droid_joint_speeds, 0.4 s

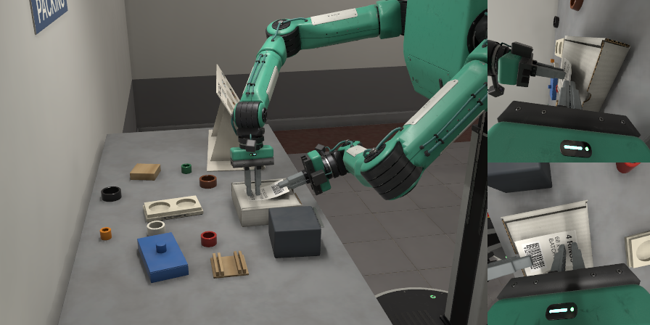R joints 81 15 -109 78 90 -59 -27, 617 2 864, 0 17 -99, 100 1 0, 13. L joints 54 16 -109 105 -21 -95 18, 531 -5 869, 94 0 -34, -34 -1 -94, 0. Torso joints 725. Base. Camera 841 1317 1494, -14 -92 -38, -99 16 -2

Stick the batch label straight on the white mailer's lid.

[-0.01, 0.00, 0.00, -0.01, 0.00, 0.00, -0.01, 0.88, 0.02, 0.00, 0.02, 0.01, 0.02, 0.00, -0.02, 0.87, -0.001, 0.000, 0.000, 0.000]
